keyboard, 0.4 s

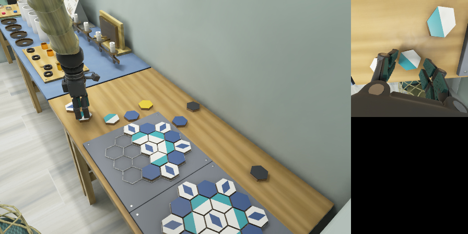R -330 643 796, 0 100 0, 27 0 -96, 64. Base. Camera 1488, 4 64 77, 100 -6 0

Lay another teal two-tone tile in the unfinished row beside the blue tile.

> f16 s1 x3
